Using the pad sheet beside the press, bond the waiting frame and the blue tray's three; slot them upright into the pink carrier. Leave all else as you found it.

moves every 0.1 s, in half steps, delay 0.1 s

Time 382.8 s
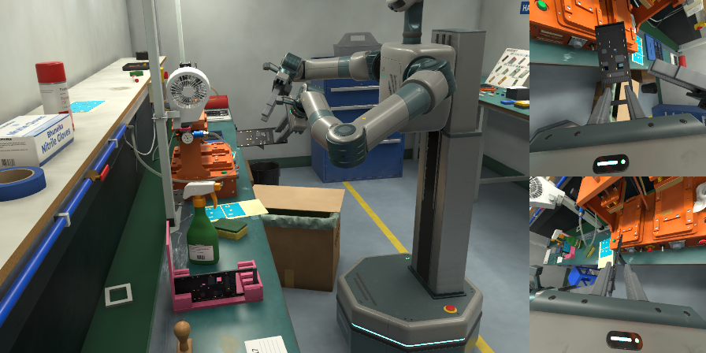C519 R492597690458566438490564576030e535568814 L505612679460565565491427568032e549587556

R500502496 L510496501508500501500
hold
hold
L502498500
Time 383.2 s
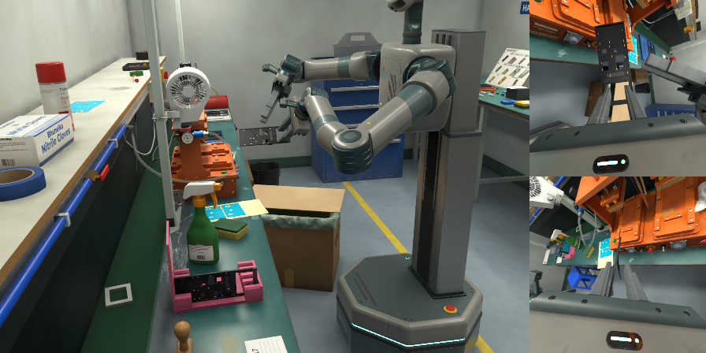C519 R491598689458566438490564576030e534569813 L507611680460561568492423564032e553591554

hold
hold
hold
R502498502 L500500502
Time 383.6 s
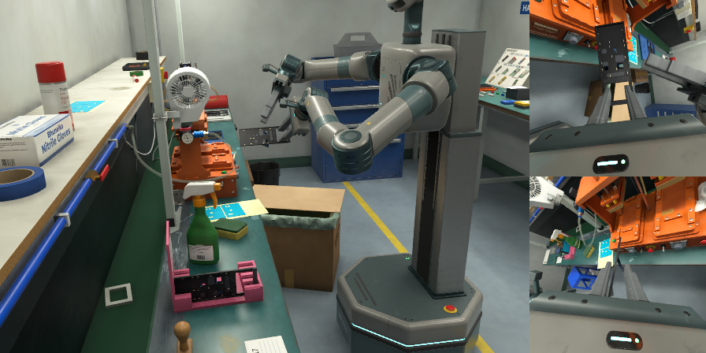C519 R491598689458566438490564576030e534569813 L507611680460561568492423564032e553591554

hold
hold
hold
hold
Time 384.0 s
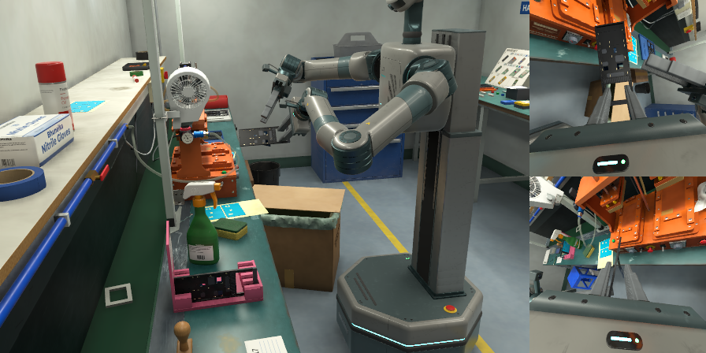C519 R491598690458566438490564576030e534569813 L507611680460561568492423564032e552591554

hold
hold
hold
hold
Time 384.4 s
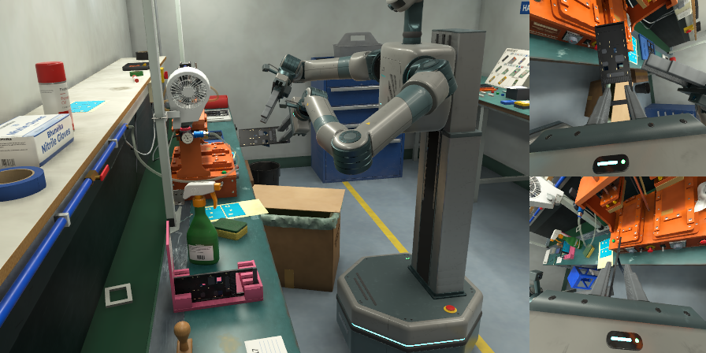C519 R491598690458566438490564576030e534569813 L507611680460561568492423564032e552591554

hold
hold
hold
hold
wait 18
